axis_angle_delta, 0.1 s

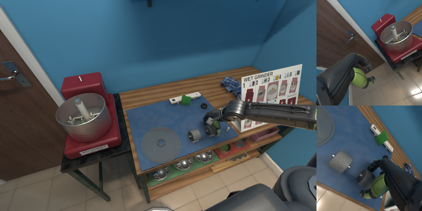R 381 -435 51, -17 -12 -98, 99 -3 -17, 72, tips 15 4 124, 24 90 126, 6 90 126, -10 40 66, -21 39 59. L 381 355 325, -1 -1 -100, -100 1 1, 21, tips 15 -29 125, 24 -64 125, 6 -65 125, -10 -40 66, -22 -39 59. Base. Head -21 45. Camera 97 -29 627, 66 -25 -71, -35 -94 0

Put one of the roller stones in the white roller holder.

right position: 0.0 0.0 -0.8; rotation: -0.10 -0.99 -0.02 0.1; gripper: 6.1; thumb: 0.0 0.6 0.0; index: 0.0 -0.4 0.0; middle: 0.0 -0.5 0.0; ring: 0.0 0.0 0.0; little: 0.0 0.0 0.0
left position: 0.0 0.0 0.0; gripper: 2.1; thumb: 0.0 0.0 0.0; middle: 0.0 -0.1 0.0; ring: 0.0 0.0 0.0; little: 0.1 0.0 0.0
base: 0.0 0.0 0.0
head: 0.2 0.0
